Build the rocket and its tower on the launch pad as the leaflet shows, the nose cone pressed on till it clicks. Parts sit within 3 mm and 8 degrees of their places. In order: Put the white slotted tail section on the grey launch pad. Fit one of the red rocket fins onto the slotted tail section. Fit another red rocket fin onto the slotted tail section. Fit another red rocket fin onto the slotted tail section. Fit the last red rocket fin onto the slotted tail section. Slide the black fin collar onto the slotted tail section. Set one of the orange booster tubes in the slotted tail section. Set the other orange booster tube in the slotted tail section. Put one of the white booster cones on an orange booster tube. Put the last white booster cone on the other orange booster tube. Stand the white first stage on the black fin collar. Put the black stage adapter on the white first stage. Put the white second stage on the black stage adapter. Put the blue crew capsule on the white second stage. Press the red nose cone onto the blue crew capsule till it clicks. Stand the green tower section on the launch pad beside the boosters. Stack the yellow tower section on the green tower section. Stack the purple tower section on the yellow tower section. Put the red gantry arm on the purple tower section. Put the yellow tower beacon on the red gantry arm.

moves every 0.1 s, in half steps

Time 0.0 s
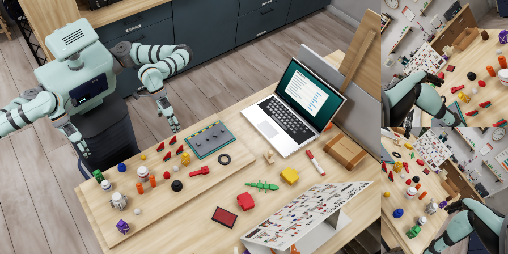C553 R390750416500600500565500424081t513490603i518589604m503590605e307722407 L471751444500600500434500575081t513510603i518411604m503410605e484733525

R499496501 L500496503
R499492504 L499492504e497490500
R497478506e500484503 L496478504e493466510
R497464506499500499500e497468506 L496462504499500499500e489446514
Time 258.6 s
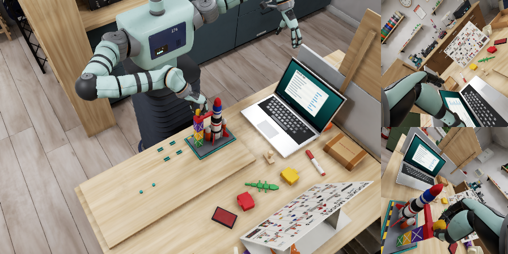C553 R502747454502600493598496479014t512522604i517550605m504548604e408694439 L590704511500600500443500582081t513510603i518411604m503410605e581689599

R498506501
R498504501
R498504501
R498506499
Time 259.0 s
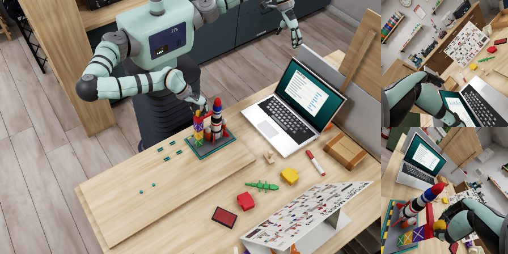C553 R502749454502600493598496479014t512522604i517550605m504548604e408695439 L590704511500600500443500582081t513510603i518411604m503410605e581689599

R498506499
R496508501
R496508501
R497506497505500497500
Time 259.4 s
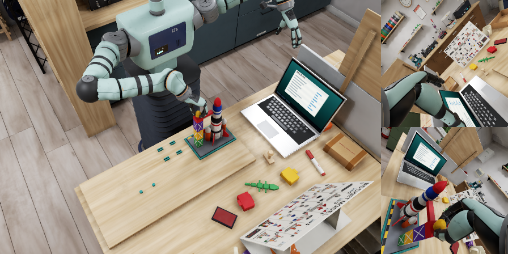C553 R502751454503600494598496479014t512523604i517550605m504548604e408696438 L590704511500600500443500582081t513510603i518411604m503410605e581689599

R496504493516500494500e485504502
R495502494516500494500
hold
R498496499502500499500
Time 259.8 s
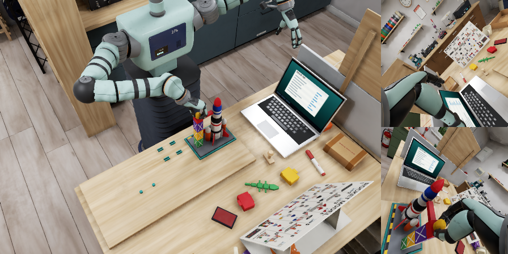C553 R502751453505600503598495479014t512523604i517550605m504548604e406697438 L590704511500600500443500582081t513510603i518411604m503410605e581690598

hold
hold
hold
R498496501t501505499i500496499m500499499
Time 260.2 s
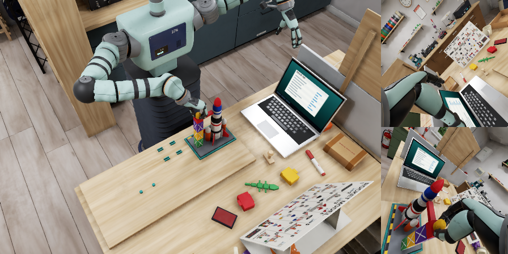C553 R502751453505600503598495479014t512523604i517550605m504548604e406697438 L590704511500600500443500582081t513510603i518411604m503410605e581689598

Rt500501500i500499500m500499500
Rt500499500i500501500m500501500
Rt500498500i500502500m500502500
Rt500498500i500502500m500503500
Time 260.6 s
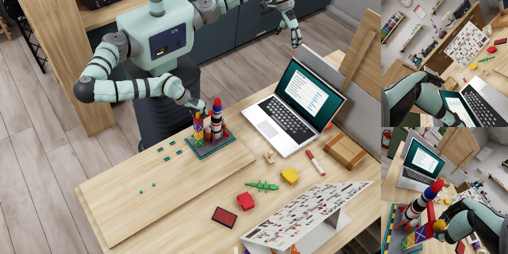C553 R502751453505600503598495479018t512520605i518552605m504549604e406697438 L590704511500600500443500582081t513510603i518411604m503410605e581689598

Rt500497500i500503500m500503500
R498494501t500493500i500509500m500512501
R498484501t501488500i500514500m500516501
R494470500t501492500i500512500m500515500
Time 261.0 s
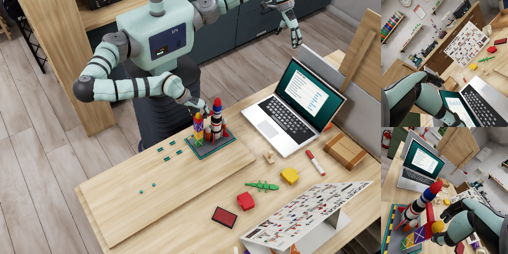C553 R502749453505600503598495479039t512512605i518563605m503562605e405696439 L590704511500600500443500582081t513510603i518411604m503410605e581689598

R464456493499508502500
R429446485499520504500i500503500
R400454478499530504500m500501500
R381470473498536506500
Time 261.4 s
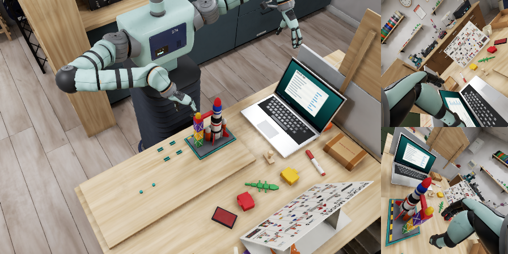C553 R485740449504600501593497463046t513510605i518568605m503568605e392689444 L590704511500600500443500582081t513510603i518411604m503410605e581689599

R381486473498534508500
R391496473500530506500
R420504480501520504500
R453508490501510504500
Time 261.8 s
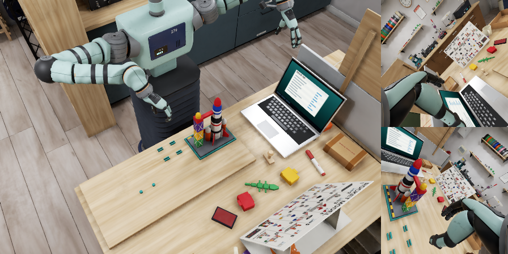C553 R465739444501600500584499446046t513510605i518568605m503568605e372688455 L589703511500600500443500582081t513510603i518411604m503410605e581690598

R478506496t500501500
R494500500
hold
hold
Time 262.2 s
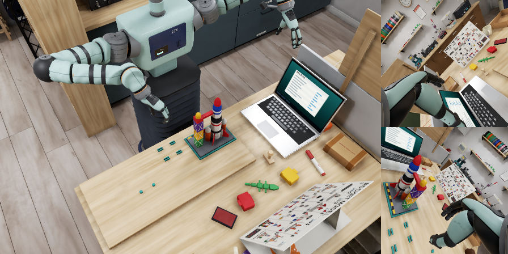C553 R464740443500600500584500445045t513510605i518568605m503568605e370688456 L590704511500600500443500582081t513510603i518411604m503410605e581690598

hold
hold
hold
hold
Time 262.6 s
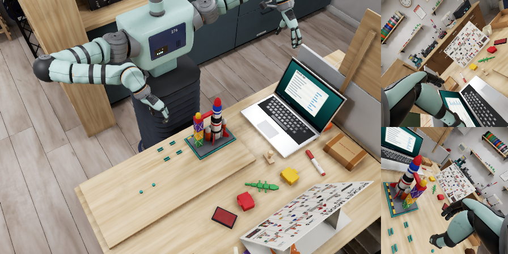C553 R463740443500600500584500445045t513510605i518568605m503568605e370688456 L590704511500600500443500582081t513510603i518411604m503410605e581689598

hold
hold
hold
hold
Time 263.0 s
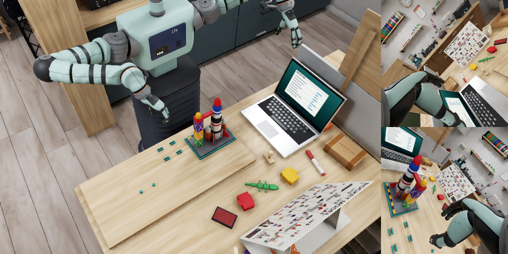C553 R463740443500600500584500445045t513510605i518568605m503568605e370688456 L590704511500600500443500582081t513510603i518411604m503410605e581689598

done
